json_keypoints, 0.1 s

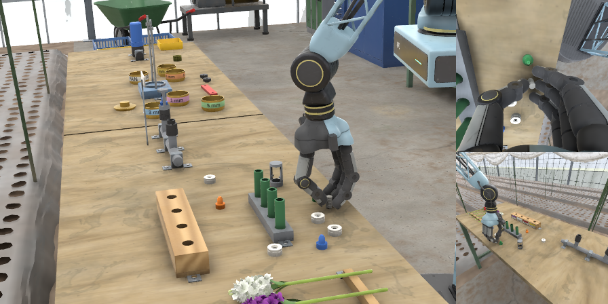R 398 324 33, -10 -3 -99, -96 -27 11, 9, tips 0 -17 175, 30 8 177, 0 15 179, -30 5 177. Camera 567 1678 604, 3 -94 -33, -100 -1 -5
{"arm": {"points": [410.4, 327.5, 152.3, 412.1, 327.6, 31.4, 384.4, 319.9, 34.5], "thumb": [0.0, -17.0, 175.0], "index": [30.3, 8.4, 177.0], "middle": [0.0, 15.2, 178.8], "ring": [-30.3, 4.8, 177.2]}}

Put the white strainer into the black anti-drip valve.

{"arm": {"points": [410.4, 327.3, 152.2, 407.9, 326.2, 31.8, 388.7, 320.9, 33.9], "thumb": [0.0, -12.9, 173.6], "index": [30.3, 7.3, 176.5], "middle": [0.0, 8.7, 175.9], "ring": [-30.3, 3.3, 176.3]}}
